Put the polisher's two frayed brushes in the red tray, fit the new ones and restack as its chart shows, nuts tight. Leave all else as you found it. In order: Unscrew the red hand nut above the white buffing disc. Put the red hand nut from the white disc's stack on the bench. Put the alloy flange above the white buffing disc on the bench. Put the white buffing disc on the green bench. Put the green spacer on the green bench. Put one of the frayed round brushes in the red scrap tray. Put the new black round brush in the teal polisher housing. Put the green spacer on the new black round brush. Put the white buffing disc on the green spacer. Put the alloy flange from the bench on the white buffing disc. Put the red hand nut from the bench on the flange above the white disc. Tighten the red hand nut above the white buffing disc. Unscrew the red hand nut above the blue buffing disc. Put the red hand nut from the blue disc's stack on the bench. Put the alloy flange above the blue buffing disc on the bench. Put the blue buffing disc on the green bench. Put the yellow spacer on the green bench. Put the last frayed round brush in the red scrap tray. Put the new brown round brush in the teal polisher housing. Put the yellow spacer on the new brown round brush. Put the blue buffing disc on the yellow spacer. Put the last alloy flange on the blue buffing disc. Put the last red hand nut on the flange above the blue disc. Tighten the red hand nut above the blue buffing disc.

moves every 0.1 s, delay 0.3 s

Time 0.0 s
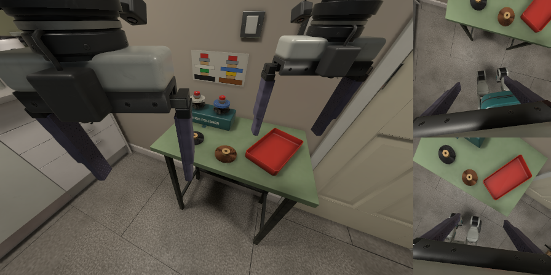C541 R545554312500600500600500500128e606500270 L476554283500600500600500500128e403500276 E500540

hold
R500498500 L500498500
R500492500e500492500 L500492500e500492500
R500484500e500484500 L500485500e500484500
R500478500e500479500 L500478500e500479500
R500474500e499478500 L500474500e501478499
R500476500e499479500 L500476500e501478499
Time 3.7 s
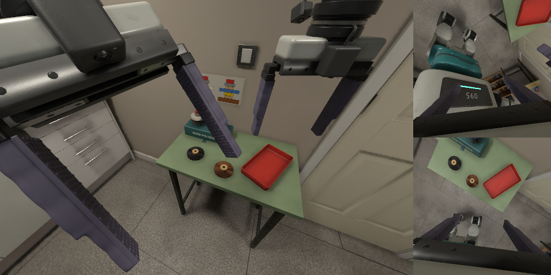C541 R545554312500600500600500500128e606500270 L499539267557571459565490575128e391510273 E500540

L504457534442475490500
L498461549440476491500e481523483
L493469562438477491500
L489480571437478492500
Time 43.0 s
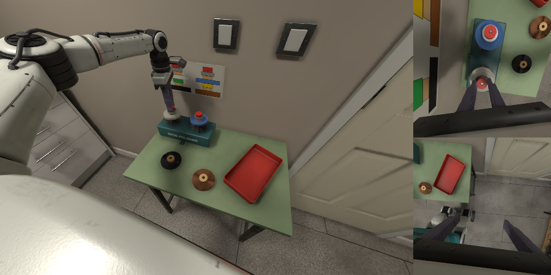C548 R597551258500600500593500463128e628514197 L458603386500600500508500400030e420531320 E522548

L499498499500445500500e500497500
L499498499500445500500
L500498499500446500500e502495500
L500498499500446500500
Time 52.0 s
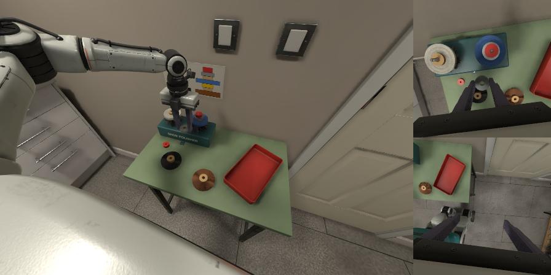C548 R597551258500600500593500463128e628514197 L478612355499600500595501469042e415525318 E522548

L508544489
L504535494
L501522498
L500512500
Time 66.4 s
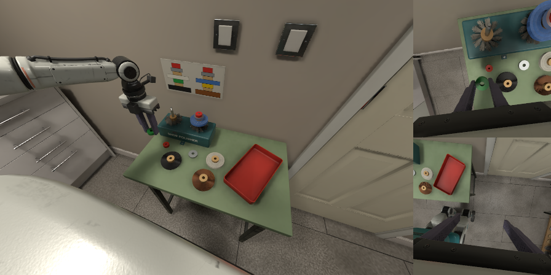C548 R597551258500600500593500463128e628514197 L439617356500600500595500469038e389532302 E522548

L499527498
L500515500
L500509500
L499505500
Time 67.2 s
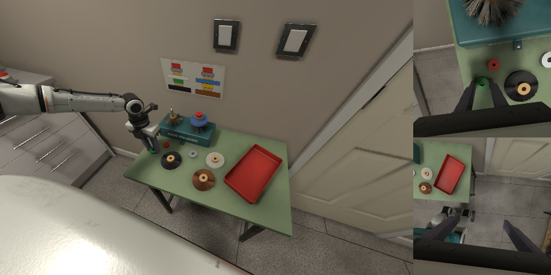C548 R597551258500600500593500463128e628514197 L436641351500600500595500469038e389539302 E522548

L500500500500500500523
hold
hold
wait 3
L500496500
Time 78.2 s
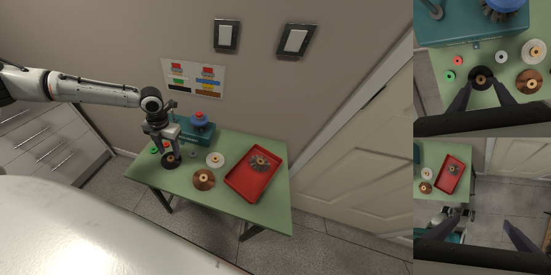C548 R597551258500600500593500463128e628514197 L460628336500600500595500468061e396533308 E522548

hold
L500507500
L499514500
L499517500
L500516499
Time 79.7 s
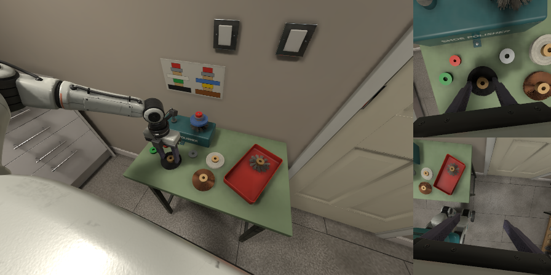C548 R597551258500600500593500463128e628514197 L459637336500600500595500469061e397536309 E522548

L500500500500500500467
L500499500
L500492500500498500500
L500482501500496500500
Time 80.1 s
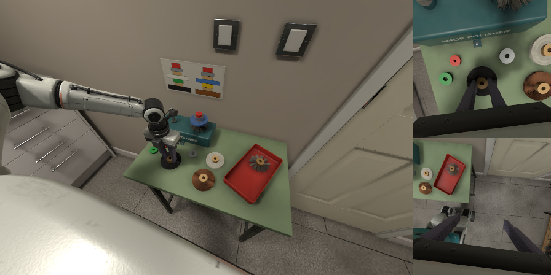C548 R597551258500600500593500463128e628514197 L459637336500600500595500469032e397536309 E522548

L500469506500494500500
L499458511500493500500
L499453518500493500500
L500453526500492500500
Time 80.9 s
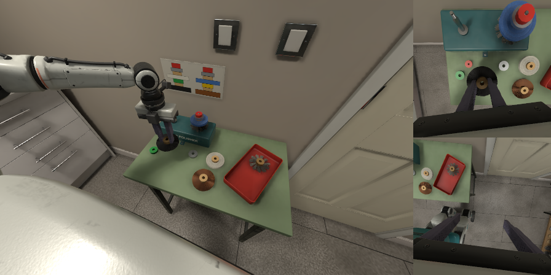C548 R597551258500600500593500463128e628514197 L459612346501600500599499484032e395531307 E522548

L499472546501492500500e525487512
L499477548501492500500e531491515
L498486549501492501500e535498516
L498495546501492501500e537502515
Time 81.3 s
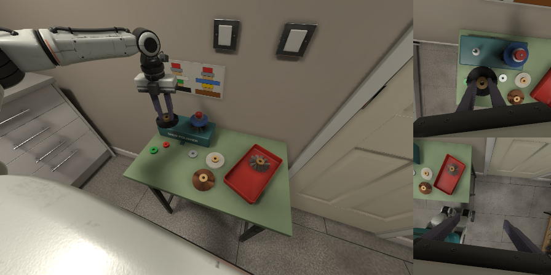C548 R597551258500600500593500463128e628514197 L459597364501600499600499495032e403525311 E522548

L499504532501494500500
L499510516501495500500
L499509507
hold
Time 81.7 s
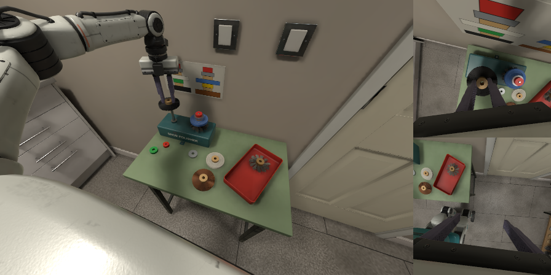C548 R597551258500600500593500463128e628514197 L458591383500600499600500507032e418523318 E522548

hold
hold
L499506499
L499512499
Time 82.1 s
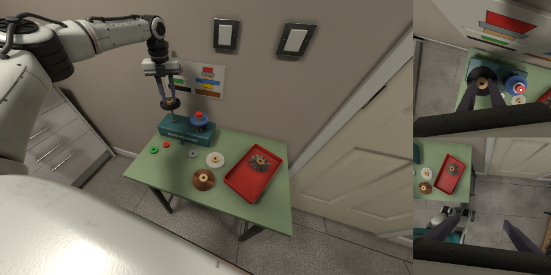C548 R597551258500600500593500463128e628514197 L458594386500600500600500510032e422525320 E522548

L499516499
L500517500501500500500
L500517500
L500514500500499500500
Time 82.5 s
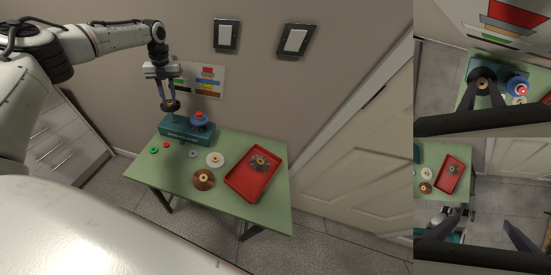C548 R597551258500600500593500463128e628514197 L458597386500600500600500510032e421526320 E522548

L500510500
L500506500
L500503500
hold
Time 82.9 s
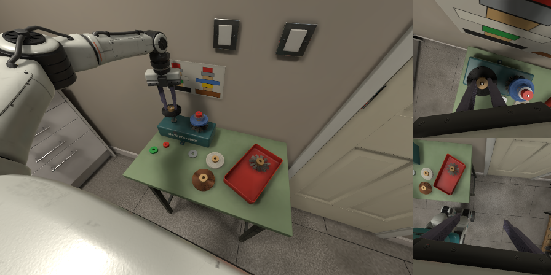C548 R597551258500600500593500463128e628514197 L458604385500600500599500511032e420529320 E522548

hold
hold
L499505500
L499511500
L500518500
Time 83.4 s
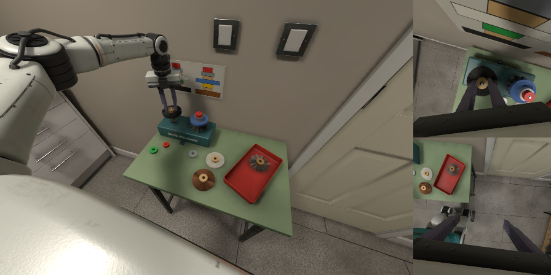C548 R597551258500600500593500463128e628514197 L458605385500600500599500511032e421530320 E522548

L500521501e504505502
L500519501e503504501
L499514500
L499510500
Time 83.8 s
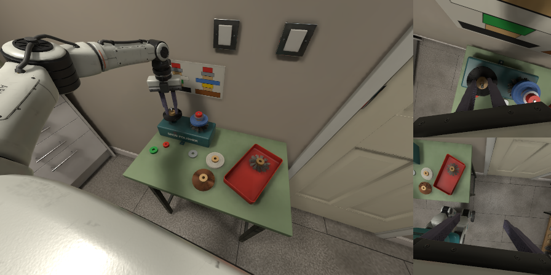C548 R597551258500600500593500463128e628514197 L458610385500600500599500511032e421532321 E522548

L499506500
L500503501
hold
hold
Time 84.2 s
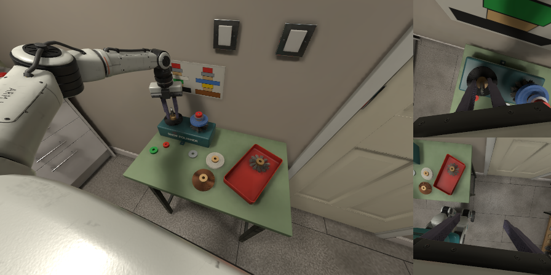C548 R597551259500600500593500463128e628514197 L458617385500600500599500511032e421535321 E522548

hold
L499501500500500500529
hold
hold
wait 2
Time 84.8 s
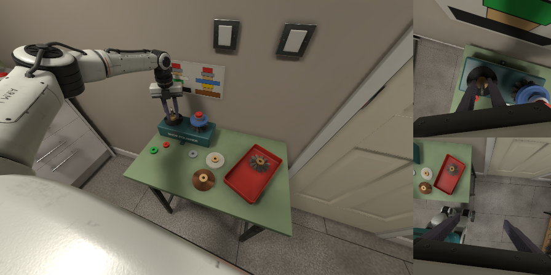C548 R597551259500600500593500463128e628514197 L458617386500600500599500511032e421535321 E522548

L501499500
L501495500500501500500
L501488500500503500500
L500477500500504500500
L500466500500506500500
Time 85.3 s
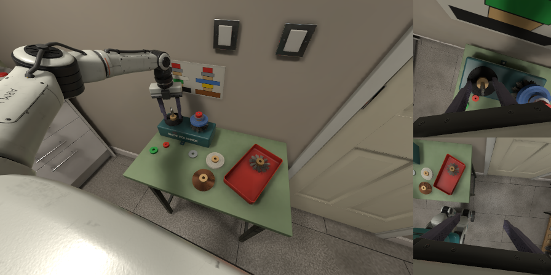C548 R597551258500600500593500463128e628514197 L458618385500600500599500511061e421535321 E522548

L499461498500507500500
L497463495500507500500
L491473486500507500500e482485491
L482486473500507500500e466490485
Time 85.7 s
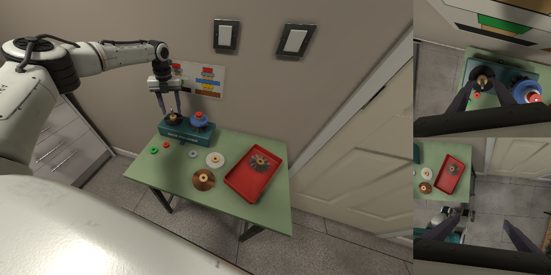C548 R597551258500600500593500463128e628514197 L458608386500600500600500505061e421531321 E522548

L475501462499506500500e456497479
L473513459499506500500
L474523460499507500500
L477530462499507500500
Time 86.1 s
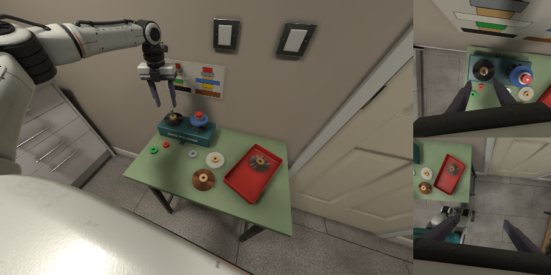C548 R597551258500600500593500463128e628514197 L455596381500600501600500495061e412525316 E522548

L479537466499507500500
L481542471499507500500
L485545478500507500500
L490546484500507500500e493511494
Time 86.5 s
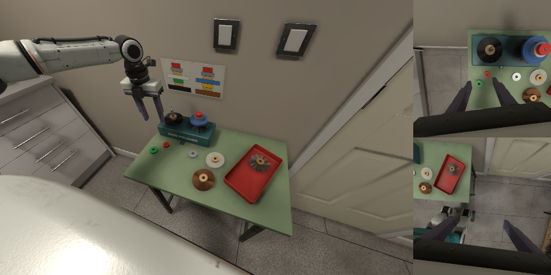C548 R597551258500600500593500463128e628514197 L443605362500600501599500484061e393530305 E522548

L494540490499506500500e499505499
L497529496500505500500
L499516500
L500508500500501500500
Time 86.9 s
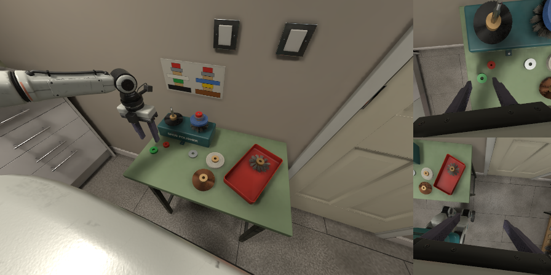C548 R597551258500600500593500463128e628514197 L437621353500600501597500475061e386536299 E522548

hold
hold
hold
L500507499
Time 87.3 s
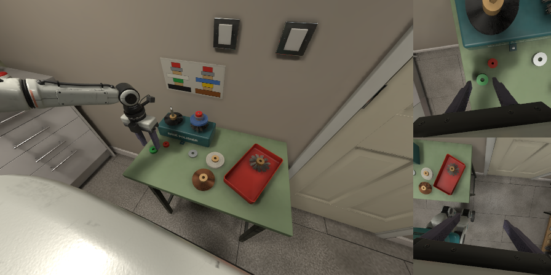C548 R597550258500600500593500463128e628514197 L436632351500600500595500469061e387537300 E522548

L500514499
L500517499
L500515500
L500511500
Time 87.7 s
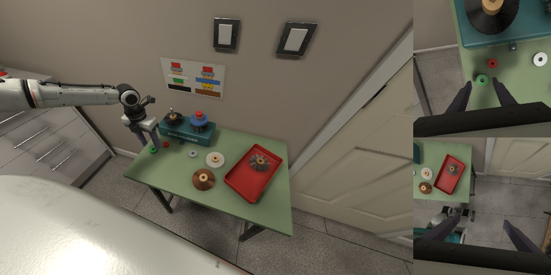C548 R597550258500600500593500463128e628514197 L436632351500600500595500469061e387537300 E522548

L500506500
L500502500
hold
L500500500500500500460
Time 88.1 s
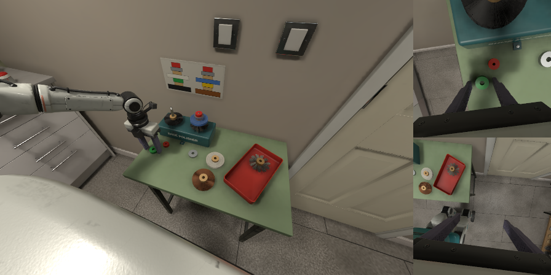C548 R597550258500600500593500463128e628514197 L436639350500600500595500469061e389539302 E522548

L500500500500500500460
L500500500500500500460
hold
L500500500500500500460
L500500500500500500461
L500499500
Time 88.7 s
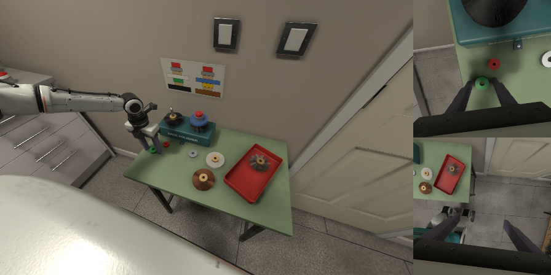C548 R597550258500600500593500463128e628514197 L436640350500600500595500469055e389539302 E522548

L500493500
L500485500
L502472502
L504461505
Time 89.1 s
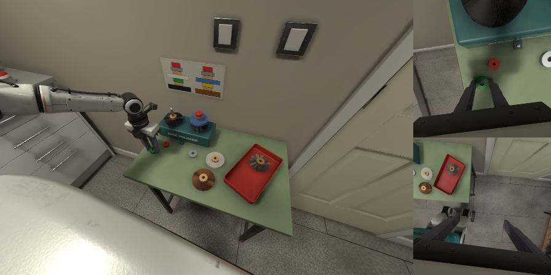C548 R597550258500600500593500463128e628514197 L436640350500600500595500469038e389539302 E522548

L506455509
L508454513e506485505
L512456519
L515459524
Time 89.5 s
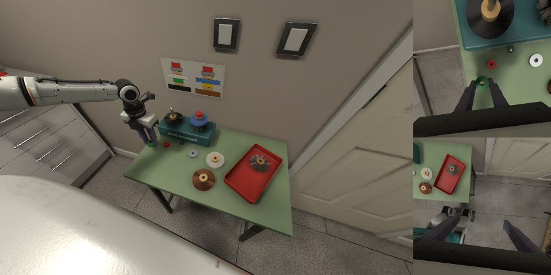C548 R597550258500600500593500463128e628514197 L437626352500600501595500469038e387537300 E522548

L518463528
L520467531
L522473535
L524478537e541487523
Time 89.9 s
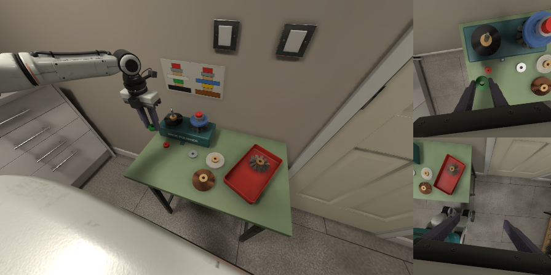C548 R597551259500600500593500463128e628514197 L442608361500600500595500469038e391532304 E522548

L524486538
L522493536
L516502526
L508507515
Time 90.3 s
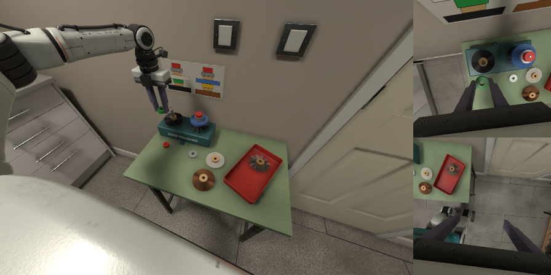C548 R597551258500600500593500463128e628514197 L451598374500600499595499469038e407526314 E522548

L502506506
hold
hold
L499506500
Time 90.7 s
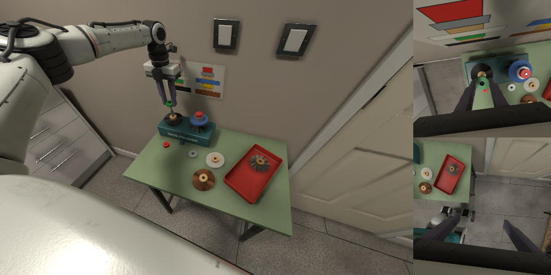C548 R597551258500600500593500463128e628514197 L458598385500600500595500469038e421527320 E522548

L499512499
L499519499
L500522500
L500523500
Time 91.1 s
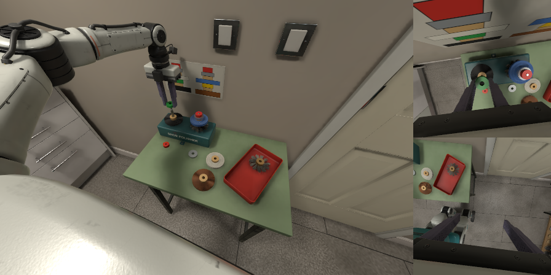C548 R597551259500600500593500463128e628514197 L458600386500600500595500469038e421528320 E522548

L500522500
L500519500e502506502
L500515500e502502501
L500509500e502503502
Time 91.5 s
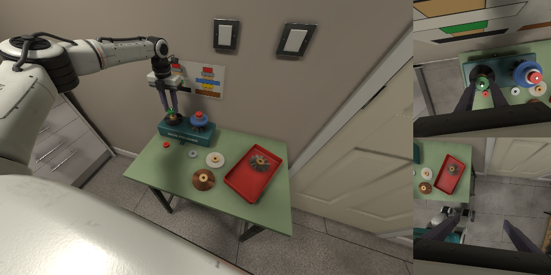C548 R597551258500600500593500463128e628514197 L458609385500600500595500469038e420532321 E522548

L500506500
hold
hold
hold
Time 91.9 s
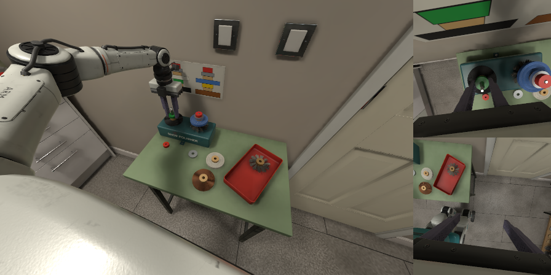C548 R597551258500600500593500463128e628514197 L458615385500600500595500469038e421534321 E522548

hold
L500501500500500500523
hold
hold
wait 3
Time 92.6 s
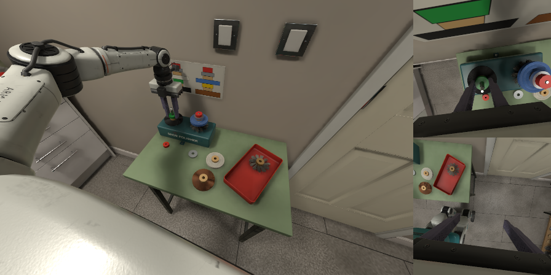C548 R597551258500600500593500463128e628514197 L458615385500600500595500469048e421534321 E522548

L500495500
L500488500
L500477500
L500466500
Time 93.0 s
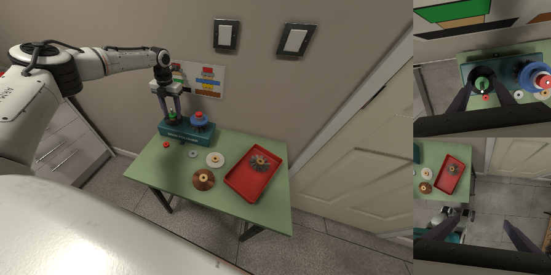C548 R597551258500600500593500463128e628514197 L458615385500600500595500469061e421534321 E522548

L502465498
L507472494
L516481485e499487498
L528487474e498486497
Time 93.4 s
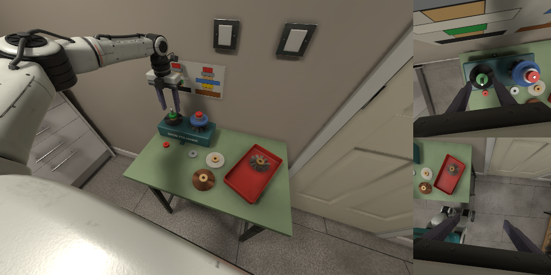C548 R597551258500600500593500463128e628514197 L458604385500600501595500469061e420531320 E522548

L536492466e499490498
L539497463e502492499
L540501463e506493500
L540505463e510495502
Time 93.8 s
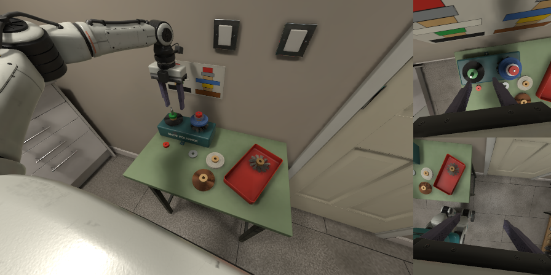C548 R597551259500600500593500463128e628514197 L467596377500600501595500469061e419525319 E522548

L539509463e513497503
L539513463
L538517465
L536522466
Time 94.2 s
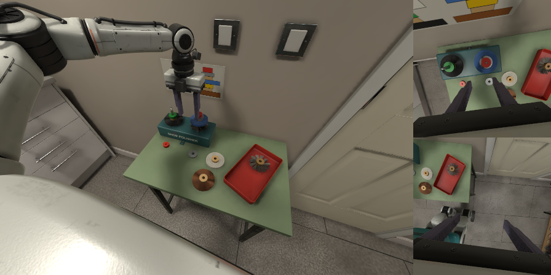C548 R597551258500600500593500463128e628514197 L484597361500600501595501469061e421522319 E522548

L533529469
L529536473e525511506
L523542478e523513505
L517545484
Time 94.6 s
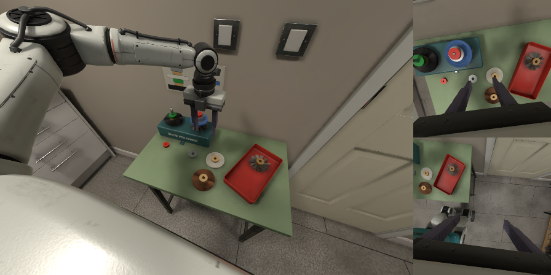C548 R597551258500600500593500463128e628514197 L500605346500600501595500469061e430523321 E522548

L510540490
L504529496
L501517499
L500508500
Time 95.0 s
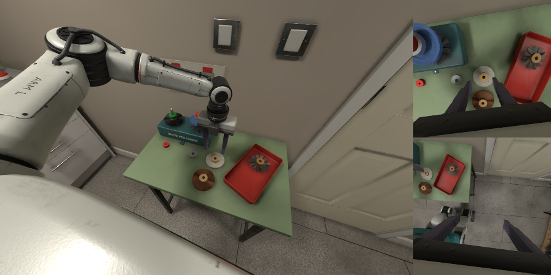C548 R597551258500600500593500463128e628514197 L510623337500600500595500469061e440529324 E522548

L500503501
hold
hold
hold
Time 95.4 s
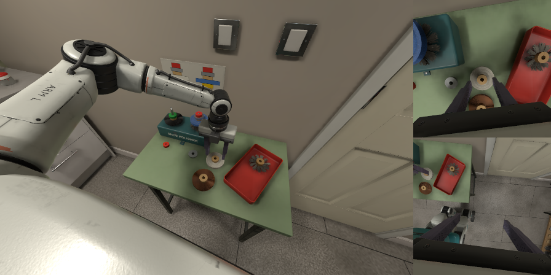C548 R597551258500600500593500463128e628514197 L510630337500600500595500469061e442534324 E522548

L500506500
L500513500
L500517500
L500516500
L500511500
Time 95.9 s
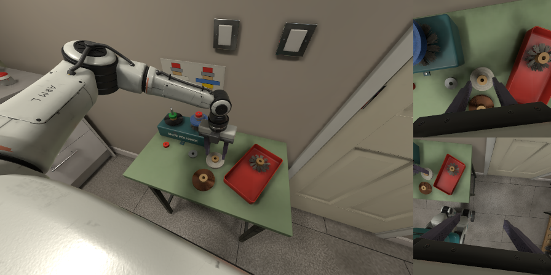C548 R597551259500600500593500463128e628514197 L510631337500600500595500469061e442535324 E522548

L500505500
L500502500
hold
L500500500500500500460
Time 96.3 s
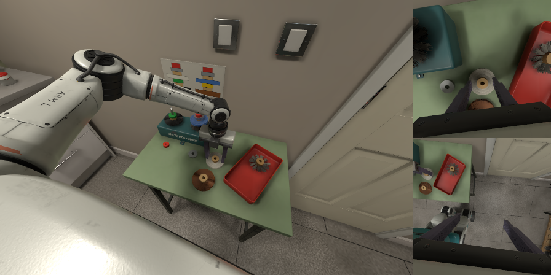C548 R597551258500600500593500463128e628514197 L510637337500600500595500469061e443538325 E522548

L500500499500500500460
L500500500500500500460
hold
L500500500500500500460
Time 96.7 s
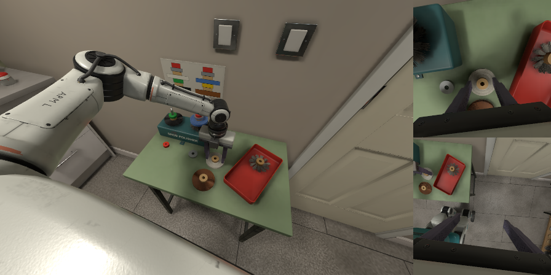C548 R597551258500600500593500463128e628514197 L510638337500600500595500469061e443539325 E522548

L500500499500500500467
L500498500
L500492500e501494500
L500483501e498487499
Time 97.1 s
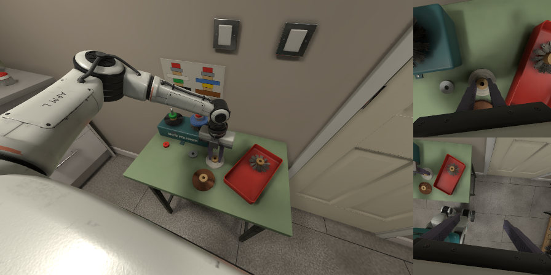C548 R597551258500600500593500463128e628514197 L510638337500600500595500469032e443539325 E522548

L497469502e494483499
L494457505e489479498
L490451510e485477497
L486453513e482478495
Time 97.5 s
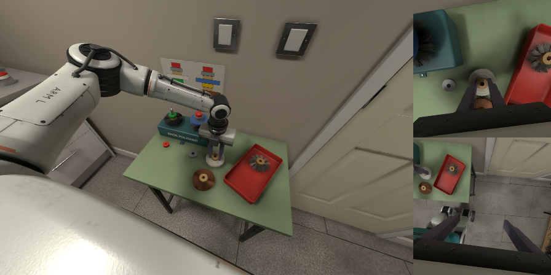C548 R597551258500600500593500463128e628514197 L510634337500600500595500469032e443535324 E522548

L480455519
L475459523500501501500
L471465527
L469470530
